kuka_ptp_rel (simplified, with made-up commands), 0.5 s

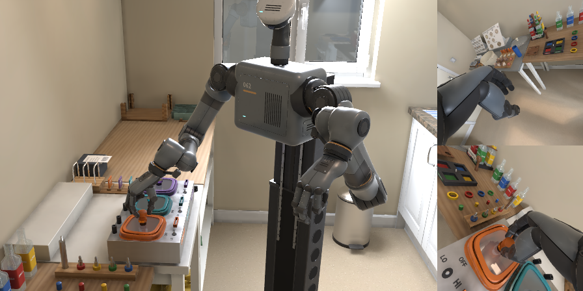R joints 8 31 -39 117 -5 -87 69, 505 -174 1011, 0 0 -100, 92 -39 0, 22, tips 19 27 123, 25 65 125, 6 66 124, -14 42 56. L joints 6 37 29 130 46 -107 7, 454 435 1240, 0 -1 -100, -100 -1 0, 36, tips 17 -20 124, 26 -73 124, 6 -73 124, -13 -40 67. Torso joints 843. Base. Camera 1253 957 1767, -65 -67 -36, -72 69 1

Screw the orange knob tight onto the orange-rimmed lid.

R: PTP_REL {A1 -0.55, A2 1.42, A3 0.17, A4 1.10, A5 1.40, A6 2.63, A7 -2.83}
R: GRIP(7.2)
R: SET_thumb({thumb_x -4.0, thumb_y -6.7, thumb_z 2.2})
R: SET_index({index_x 0.2, index_y 1.9, index_z 0.9})
R: SET_middle({middle_x 0.0, middle_y 3.4, middle_z 1.0})
L: PTP_REL {A1 -0.11, A2 -0.04, A3 0.18, A4 0.20, A5 0.08, A6 -0.09, A7 -0.02}
L: GRIP(36.5)
